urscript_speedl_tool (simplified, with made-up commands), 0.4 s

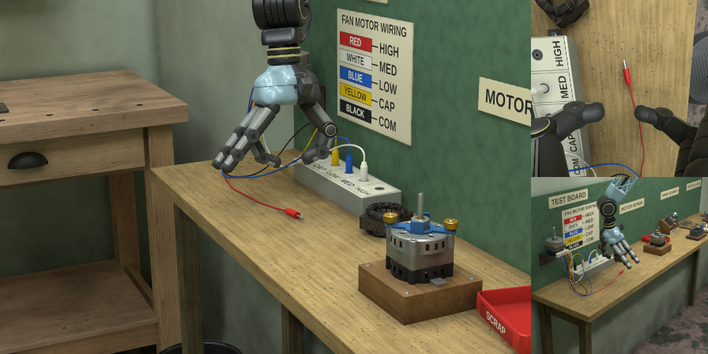R 35 437 1506, 5 98 -17, -95 0 -30, 39, tips 0 -32 158, 30 125 157, 0 30 160, -30 125 156. Camera 522, -1 29 96, 100 3 0

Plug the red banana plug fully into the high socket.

speedl(in_tool([-0.020, 0.038, 0.031, -0.02, 0.63, -0.33]), a=5)
rq_move(191)
set_thumb([0.000, 0.000, 0.000])
set_index([0.000, 0.000, 0.000])
set_middle([0.000, 0.000, 0.000])
set_ring([0.000, 0.000, 0.000])
